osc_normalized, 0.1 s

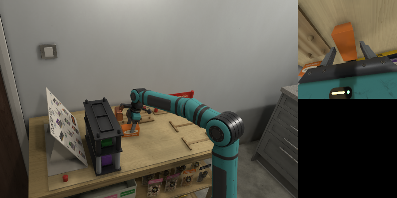R 686 333 65, -1 17 -99, -100 -2 0, 74. Camera -411 613 985, 80 -28 -53, -26 -96 10

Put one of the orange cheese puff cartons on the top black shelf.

[0.000, 0.000, -0.017, 0.000, 0.000, 0.000, -0.35]
